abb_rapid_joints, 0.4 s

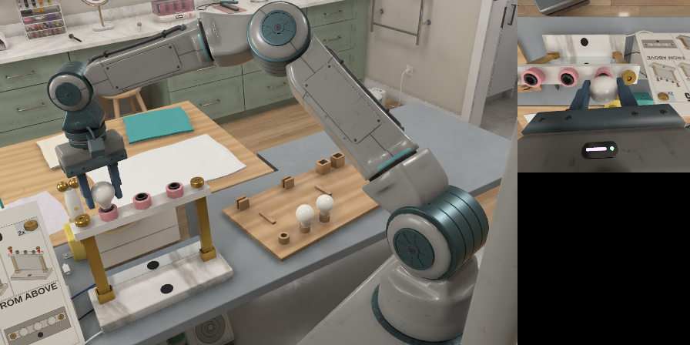R joints 5 48 55 75 -39 76 -119, 600 257 271, 0 0 -100, 18 98 0, 44. Torso joints 602. Camera -158 560 759, 62 -59 -51, -71 -70 -5
MoveAbsJ [4.7,48.1,55.3,75.3,-39.4,76.2,-119.2], vmax, fine, tool0;
g_MoveTo 43.6;
Set_torso [602.0];

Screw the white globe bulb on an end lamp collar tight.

MoveAbsJ [0.4,44.4,45.3,75.5,-31.6,72.9,-73.2], vmax, fine, tool0;
g_MoveTo 40.2;
